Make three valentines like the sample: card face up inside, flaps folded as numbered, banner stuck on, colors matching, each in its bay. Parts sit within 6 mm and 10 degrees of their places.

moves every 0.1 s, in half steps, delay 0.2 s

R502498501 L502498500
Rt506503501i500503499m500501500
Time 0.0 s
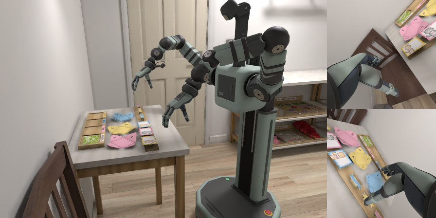C518 R470573567501600500409501459081t513490603i518589604m503590605r489590602e524515636 L511582462499600500591501541080t513510603i518411604m503411605r489410602e598509462

Rt531522501i501508497m500508499r500503499
Rt549548489i503521488m500519496r499511496 L502500501
R502500500t544570472i504527481m500530487r497524487
Rt512577460i504524481m500529483r496526483
Rt491557467i502515486m500517489r497519486
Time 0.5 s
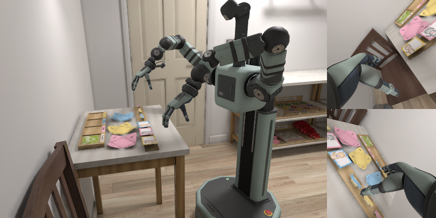C518 R470573567501600500409501459078t540506605i519596601m503597605r489593601e524515636 L511582462500600500591501541080t513510603i518411604m503411605r489410602e598509462

Rt483532480i501505494m501509493r498511490
Rt487514491i500502497m501505495
Rt492505498i500500499
R499510488501500498500i500500499m500502497 L513492495500508500500
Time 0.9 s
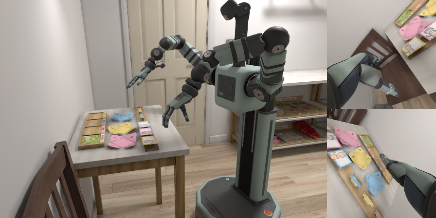C518 R470573567501600500409501459028t555582565i522620583m503625590r486619585e524515636 L511582462500600500591501541080t513510603i518411604m503411605r489410602e598509462

R495528470504502493500 L532484488500520500500
R492548448507502486500i500501499 L547478483500528500500
R491562432507502484500i500501499 L555478479500532500500
R487572425508502482500i501503496 L555476479502534500500
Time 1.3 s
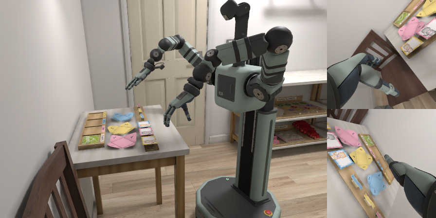C518 R470576565504600502409504459023t547587563i522617586m504628586r485622582e523515632 L513580462500600499594500535080t513510603i518411604m503411605r489410602e602510460

R486576421510502479500 L555474479502536500500e567540462
R487574425508502480500 L555474481500536500500e560552457
R488568431506502482500 L555474479500534500500e550558460
R489554445505502487500 L553474482500534500500e541554466
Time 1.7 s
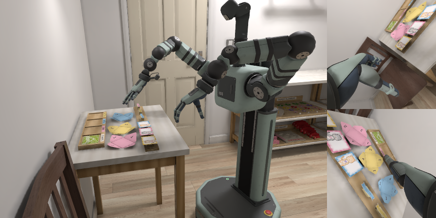C518 R468590550517598508410519462024t547587563i522618585m504629585r485622582e514518612 L524576457500600500599500511080t513510603i518411604m503411605r489410602e617515453

R493542459504502491500 L554474484500534500500e533550474
R497526476503502493500 L550476484500532498500e522540481
L542478488500528498500e513530487
R500500502 L527484494500518500500e504516493
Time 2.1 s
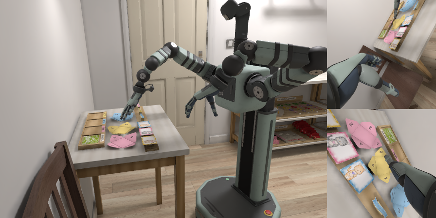C518 R466603537528595512412531464023t547587563i522618585m504629585r485622582e510525595 L536571453499600500599501487080t513510603i518411604m503411605r489410602e628527446

L512492499
hold
hold
hold
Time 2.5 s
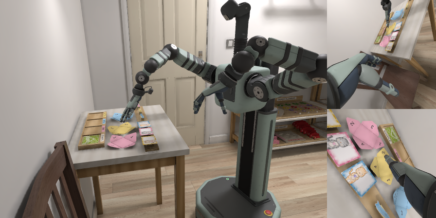C518 R466604536530595513412532465023t547587563i522618585m504629585r485622582e510527592 L542568451499600501596501473080t513510603i518411604m503411605r489410602e630532444

hold
R501498504 L503498503
R501498506 L503498505
hold
hold
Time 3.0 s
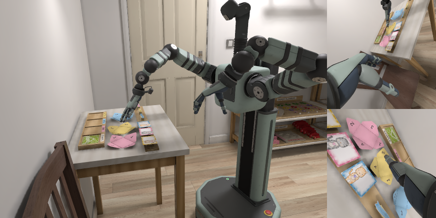C518 R466604536530595513412532465023t547587563i522618585m504629585r485622582e510527592 L542568450500600500596501473080t513510603i518411604m503411605r489410602e630531444

hold
R502516501
R502532501
R501542504
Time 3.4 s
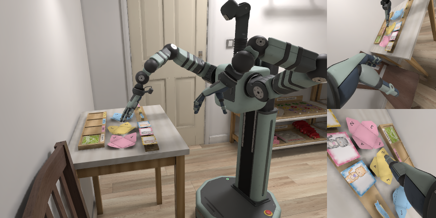C518 R465604536530595513412532465023t547587563i522618585m504629585r485622582e510526593 L542568451500600500596501473080t513510603i518411604m503411605r489410602e630531444

R499542502
R501536504
R501526504
R498514517
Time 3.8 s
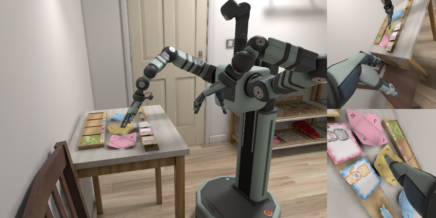C518 R466612536530595513412532465023t547587563i522618585m504629585r485622582e508530592 L542568451500600501596501473080t513510603i518411604m503411605r489410602e630531444

R495504530
R492500539
R494500538m499500501
R498500525
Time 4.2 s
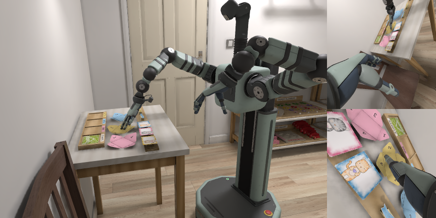C518 R465615540529595513412532465024t547587563i522618585m504629585r485622582e507532594 L542568451500600501596501473080t513510603i518411604m503411605r489410602e630531444

R500496510500500500500m499499502
R500484502m499499501
R502470501
R502454501
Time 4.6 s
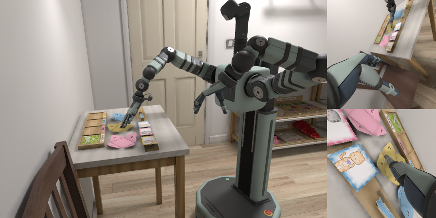C518 R464615544529595512412532464024t547587563i522618585m504630585r485622582e506531599 L542568451500600500596501473080t513510603i518411604m503411605r489410602e630531444

R502448501
R502464501
R500484502
hold
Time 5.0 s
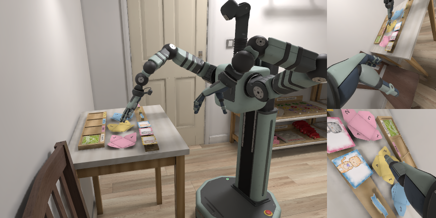C518 R464607544529595513412532465024t547587563i522618585m503629585r485622582e509527599 L542568451500600500596501473080t513510603i518411604m503411605r489410602e630531444

hold
B500500501
B504497510
B510491526
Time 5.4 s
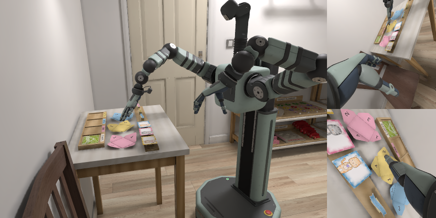C518 R464605544529595513412532465024t547587563i522618585m503629585r485622582e509526599 L542568451500600501596500473080t513510603i518411604m503411605r489410602e630531444

B518484544
R497504503 B524480557
B527478564
B527477566
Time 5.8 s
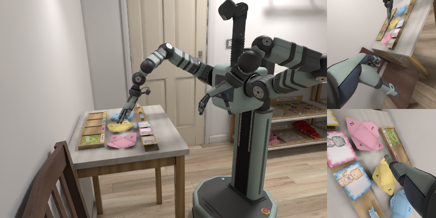C518 R460605533528595515416532457024t547587563i522618585m503629585r485622582e502526593 L546568447499600500598501482080t513510603i518411604m503411605r489410602e633531447

B525479561
B521483550
B514489534
B506495516
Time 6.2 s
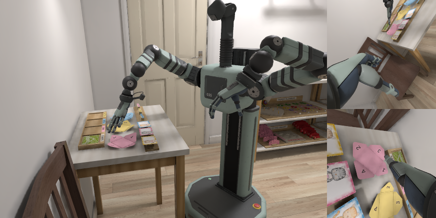C518 R454606509525595520425532442024t547587563i522618585m503629585r485622582e485526576 L554568441500600500600500500080t513510603i518411604m503411605r489410602e641532456

hold
hold
hold
L498500500500500498500
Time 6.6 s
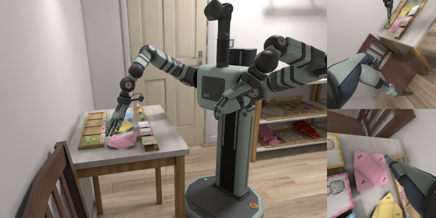C518 R454606503524595521428532439024t547587563i522618585m503629585r485622582e480526570 L557568439499600500600500505080t513510603i518411604m503411605r489410602e643532460

hold
hold
hold
hold
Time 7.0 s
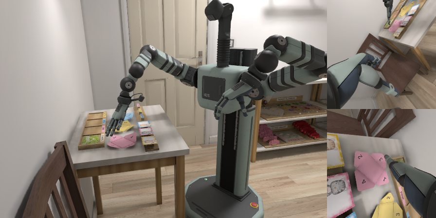C518 R454606503524595521427532439024t547587563i522618585m503629585r485622582e480526570 L557568439500600500600500504080t513510603i518411604m503411605r489410602e643531460

hold
hold
R510500500500504500500
R522498497500510500500
R528496496500512500500
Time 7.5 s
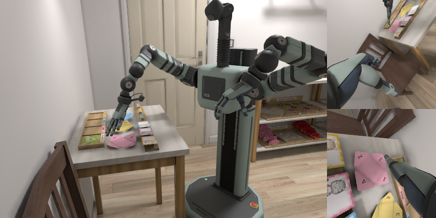C518 R454605504524595521427532439024t547587563i522618585m503629585r485622582e480526570 L557568439500600500600500504080t513510603i518411604m503411605r489410602e643531460

R530498497500512500500
R528500498500512500500
R528498496500512500500
R528498496498512500500
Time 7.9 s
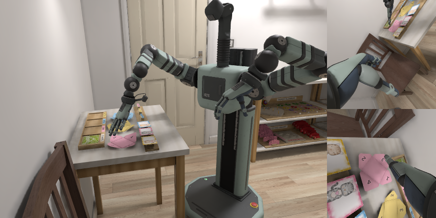C518 R459605502526595519423532445024t547587563i522618585m503629585r485622582e481525569 L557568439500600500600500504080t513510603i518411604m503411605r489410602e643531460

R528498496498512500500
R526498498500512500500
R528498496500512500500
R528498496500512500500
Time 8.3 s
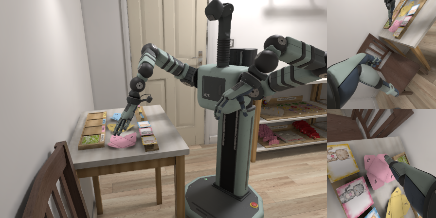C518 R464605501527595517419532451024t547587563i522618585m503629585r485622582e483524567 L557568439500600500600500504080t513510603i518411604m503411605r489410602e643531460

R526498496500512500500
R528498496500512500500
R526500498500510500500
R516498500500506500500
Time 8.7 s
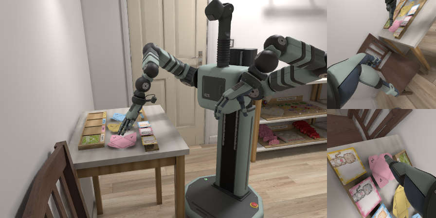C518 R470605500528595514414531459024t547587563i522618585m503629585r485622582e485523564 L557568439500600500600500504080t513510603i518411604m503411605r489410602e643531460

hold
hold
hold
R497524505500502498500
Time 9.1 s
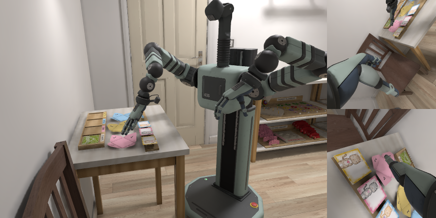C518 R474605499529595513412531464024t547587563i522618585m503629585r485622582e486523563 L557568439500600500600500504080t513510603i518411604m503411605r489410602e643531460

R494548510
R494556510
R497544503
R500524492
